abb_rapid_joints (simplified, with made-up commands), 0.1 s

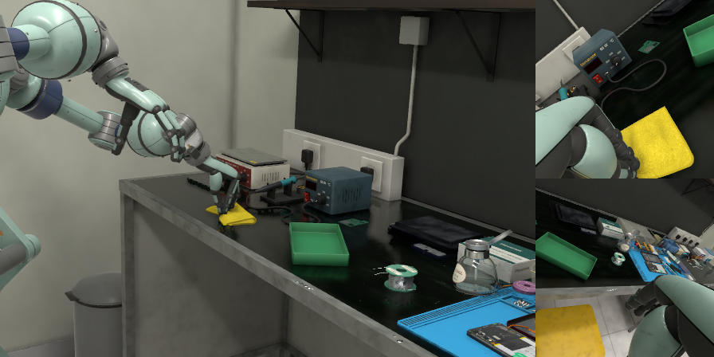R joints 105 20 -88 115 -112 94 -86, 482 15 227, 0 0 -100, 100 0 0, 96, tips 15 -12 123, 21 106 124, 4 106 125, -13 107 122. L joints 32 57 -36 115 26 -93 76, 529 382 23, 2 2 -100, -77 -64 -3, 0, tips 14 -40 125, 22 -44 124, 6 -53 126, -10 -41 58. Torso joints 319. Camera 911 -1066 460, -18 95 -23, 98 20 4
T_ROB_R: MoveAbsJ [104.9,19.8,-87.9,115.0,-112.0,93.8,-85.9], v10, fine, tool0;
T_ROB_R: g_MoveTo 96.0;
T_ROB_R: Set_thumb [14.9,-12.0,123.1];
T_ROB_R: Set_index [21.1,105.6,124.2];
T_ROB_R: Set_middle [3.9,106.3,125.3];
T_ROB_R: Set_ring [-12.6,106.7,121.6];
T_ROB_L: MoveAbsJ [32.1,56.8,-36.2,114.8,26.2,-93.2,75.7], v10, fine, tool0;
T_ROB_L: g_MoveTo 0.0;
T_ROB_L: Set_thumb [13.8,-39.8,125.4];
T_ROB_L: Set_index [22.4,-44.3,123.5];
T_ROB_L: Set_middle [6.2,-53.3,125.6];
T_ROB_L: Set_ring [-10.0,-41.4,57.5];
Set_torso [319.3];

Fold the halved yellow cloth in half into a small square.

T_ROB_L: MoveAbsJ [34.0,57.1,-35.0,115.8,28.1,-95.6,74.5], v150, fine, tool0;
T_ROB_L: g_MoveTo 0.1;
T_ROB_L: Set_thumb [16.6,-58.8,118.7];
T_ROB_L: Set_index [21.9,-41.8,122.4];
T_ROB_L: Set_middle [5.7,-45.7,122.1];
T_ROB_L: Set_ring [-10.0,-42.3,55.7];
